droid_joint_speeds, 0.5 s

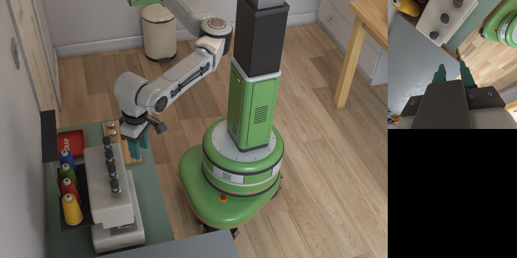R joints -108 84 88 75 -84 -91 77, 538 522 1134, 0 0 -100, -68 -73 0, 36. Torso joints 592. Base. Camera 709 1486 2128, -24 -69 -69, -94 33 0

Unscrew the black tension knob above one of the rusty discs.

[0.28, -0.05, 0.06, -0.22, 0.03, 0.10, 0.52, 0.61, -0.002, 0.000, 0.000, 0.000]
